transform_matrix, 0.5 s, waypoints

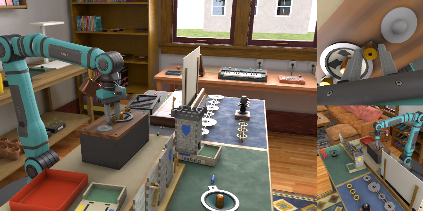R 459 -190 166, 0 0 -100, -72 -69 0, 31. Base. Camera 697 -1325 604, -4 95 -32, 100 5 0
matrix: 0.690 -0.724 0.002 0.459 -0.724 -0.690 -0.003 -0.190 0.003 0.000 -1.000 0.166; gripper: 0.031
base: 0.000 0.000 0.000

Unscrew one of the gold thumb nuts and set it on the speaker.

matrix: -0.058 -0.998 0.001 0.458 -0.998 0.058 -0.004 -0.190 0.004 -0.001 -1.000 0.166
